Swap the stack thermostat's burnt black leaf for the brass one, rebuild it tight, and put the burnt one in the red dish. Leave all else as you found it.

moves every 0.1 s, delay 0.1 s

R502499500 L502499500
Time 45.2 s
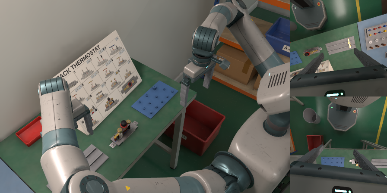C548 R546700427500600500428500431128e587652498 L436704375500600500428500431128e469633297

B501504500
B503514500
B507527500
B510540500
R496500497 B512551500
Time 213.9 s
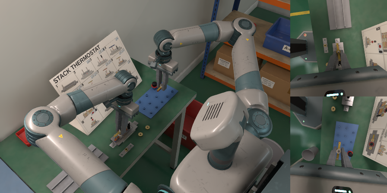C548 R516734471500600500422500563018e599671490 L470747418489598486420500560017e421668366

L501500500505500496500
hold
hold
hold
L500502499503500498500
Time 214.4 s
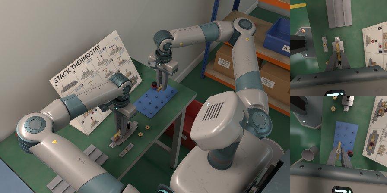C548 R516734471500600500422500563018e599671490 L471747418494600492420500560017e417669362

L500503499506500496500
L500505498507500495500
L500506498506500495500
L501506499
L500504499
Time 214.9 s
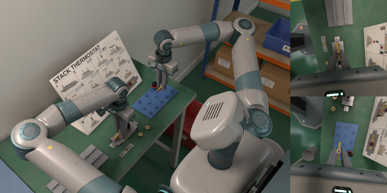C548 R516734471500600500422500563018e599671490 L471749418500600499420500561017e413673357

L500502499
L500501499
hold
hold
hold
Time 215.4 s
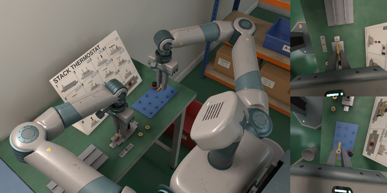C548 R516734471500600500422500563018e599671490 L471750418500600500420500561017e413674357

L500499499500500500510
L500499499500500500509
hold
hold
L500494498
L500485498
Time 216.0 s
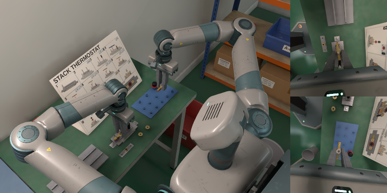C548 R516734471500600500422500563018e599671490 L471750419500600500420501561026e413673357

R497499495 L498473496
R492499490 L495463491e499479488
R483499481501500499500 L487463479e492478474
R473499471 L476473463e482487458
R464499463502500499500 L466485449500500500503e475496444
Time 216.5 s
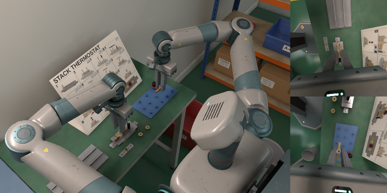C548 R513734467501600500422500563018e592669490 L468738414500600500420500561026e411665348

R458499457502500499500 L461492442e473502435
R457500455502500499500 L461494441e476504432
R457500455502500499500 L462494442e480506430
R457500455502500499500 L463494442e484508429
R457500455502500499500 L463494442e488510428
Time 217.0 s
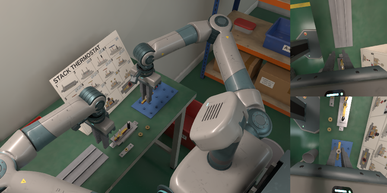C548 R495734449503600504422500563018e565664486 L451735390500600501420500561029e401667318

R457500455502500499500 L462494442499500500504e492512426
R457501455502500499500 L462494442e497513427
R459501457502500499500 L463494444
R461500459502500499500 L465493445
R469502468501500499500 L469494453
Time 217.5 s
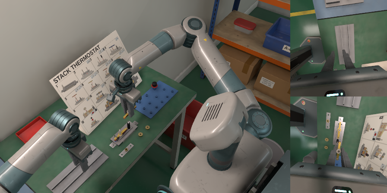C548 R478735431505600507422500563018e543661476 L436733367501600500420500561033e399671291

R481504479 L476495463
R491506490e486501491 L485497476
R497505497e494501496
R499503499 L499498496
R500502499
